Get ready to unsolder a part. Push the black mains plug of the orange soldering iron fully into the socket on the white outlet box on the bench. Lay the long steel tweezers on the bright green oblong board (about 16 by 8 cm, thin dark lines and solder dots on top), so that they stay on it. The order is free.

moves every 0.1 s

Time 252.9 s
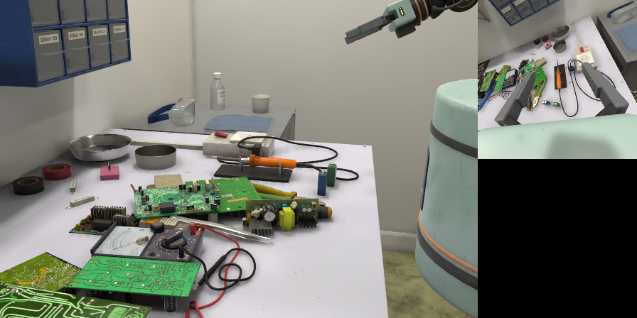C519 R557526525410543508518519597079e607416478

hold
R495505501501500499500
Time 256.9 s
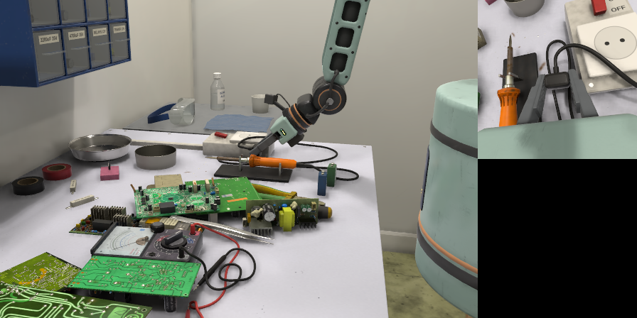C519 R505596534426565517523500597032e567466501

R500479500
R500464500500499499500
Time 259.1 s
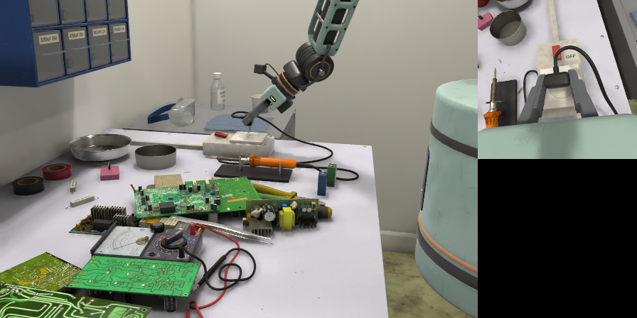C519 R501582556429568516520499598032e568462500

R500507500
R500507500
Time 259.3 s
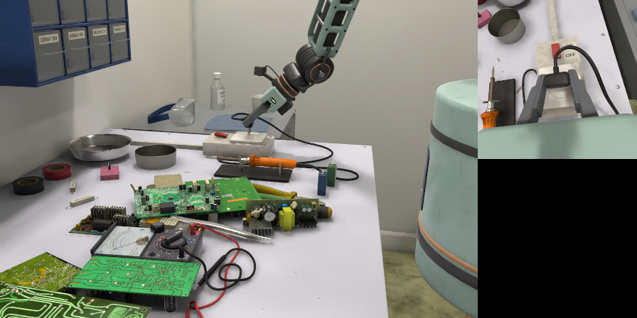C519 R501583557429568515520499598032e567463500

R500508499
R500508499
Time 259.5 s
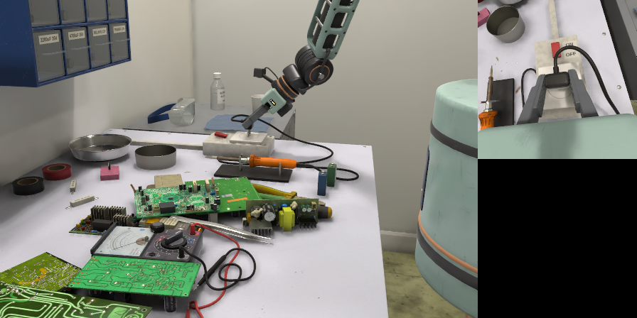C519 R501585556429569515519499598032e567465501

R500507500
R500507500
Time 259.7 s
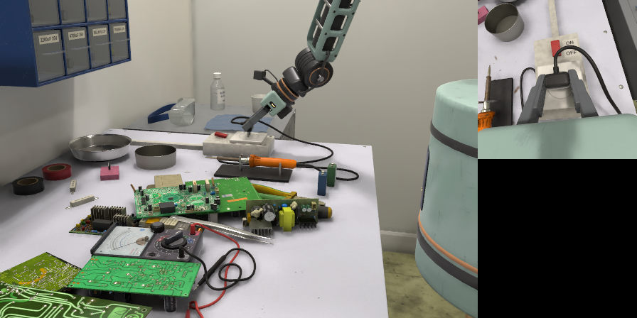C519 R500586556429569515519499598032e567466501

R501507500
R500508500
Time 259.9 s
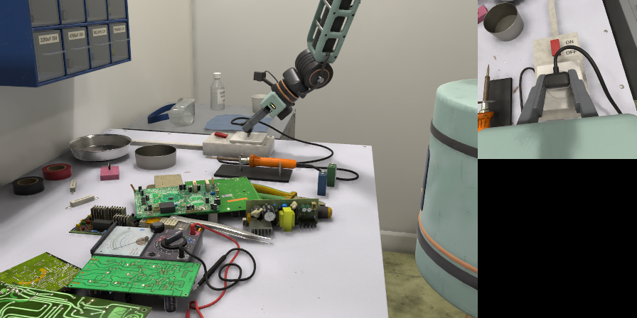C519 R501586556429568515519499598032e567466501

R500510500
R500510500
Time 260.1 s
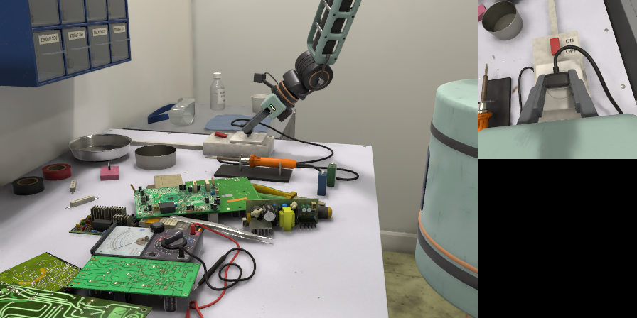C519 R501587556429568515520499598032e567467501

R500510500
R500511500
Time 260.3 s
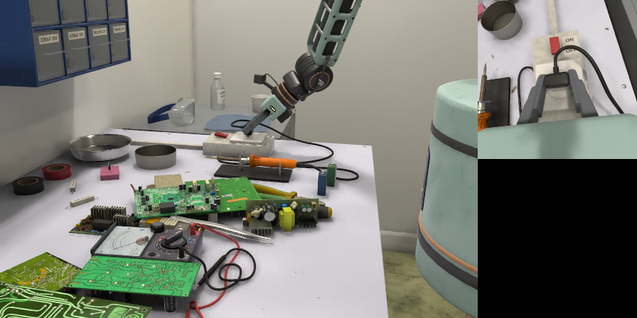C519 R501588556428568515520499598032e567468502

R500513500
R500515500
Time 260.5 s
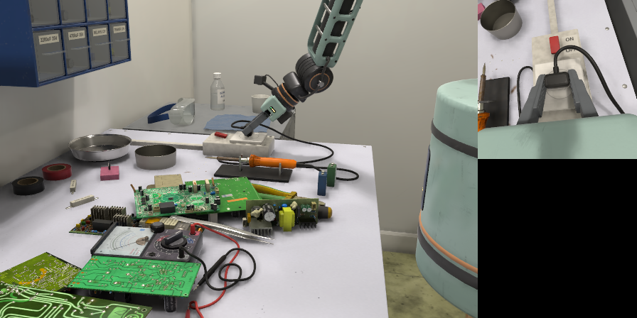C519 R501589556428568515520499598032e567469502

R500515500
R500516499
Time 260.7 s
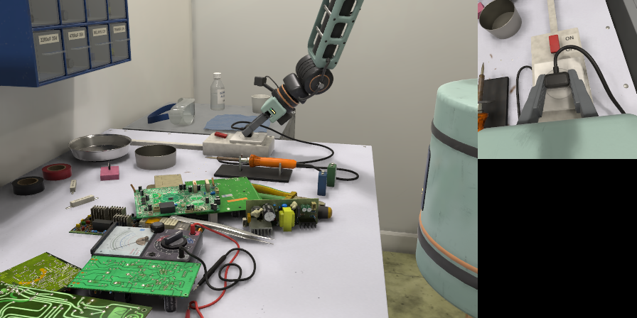C519 R501589557428568515520499598032e568470502

R500518499
R500521499
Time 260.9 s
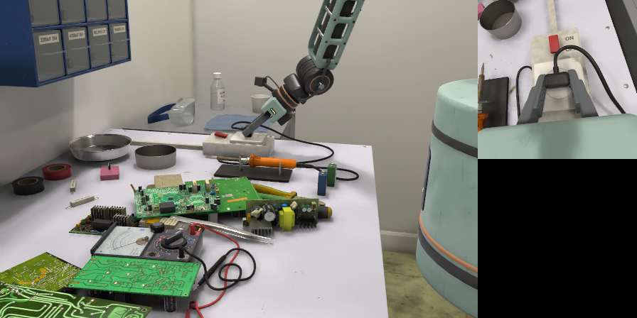C519 R501589557428567515520499598032e568470502

R500501500500500499500
hold
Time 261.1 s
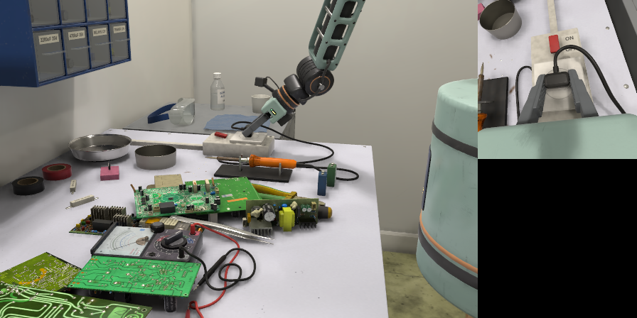C519 R501589557427567515520499598033e568470502

hold
hold
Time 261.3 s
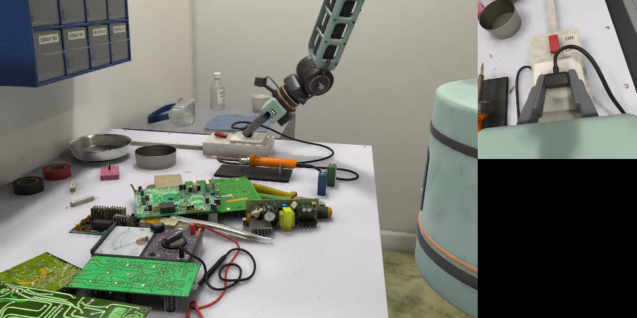C519 R501590557428567515520499598032e568470502

hold
hold
R500499499500500498500
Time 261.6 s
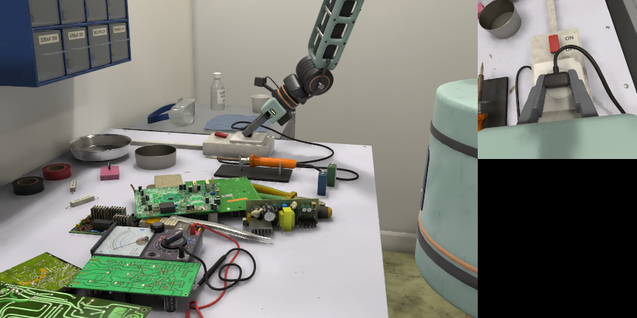C519 R501590557428567515520499598032e568469502

R500498499
hold
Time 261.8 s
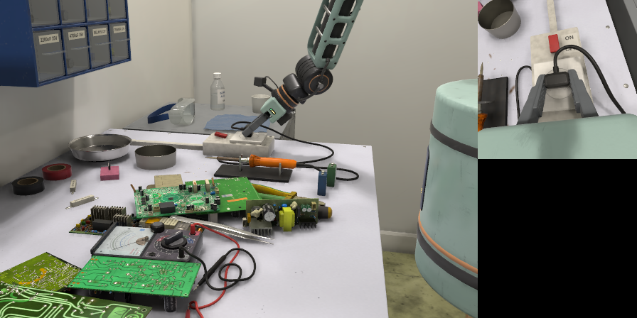C519 R501590557428568515520499598032e568469502

hold
hold
R500497499500500500513
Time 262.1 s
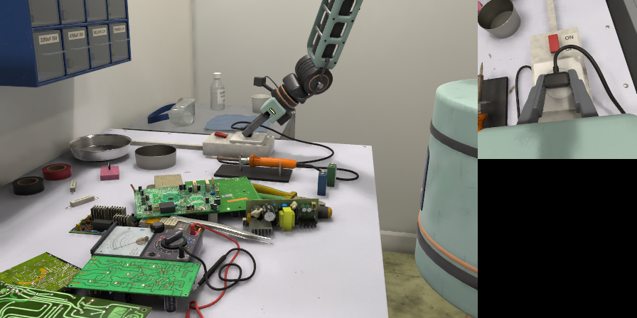C519 R501590557429568515520499598032e568469502

hold
hold
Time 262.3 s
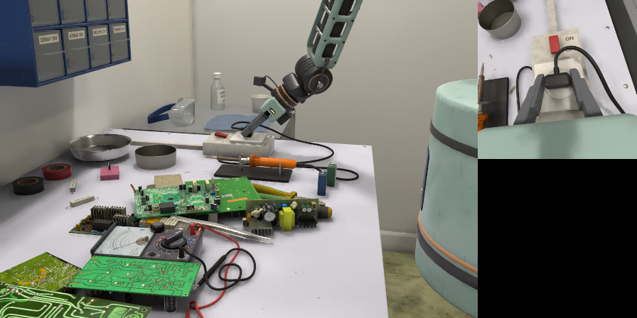C519 R500589557428568516520499598038e568469502

hold
hold
R501500500
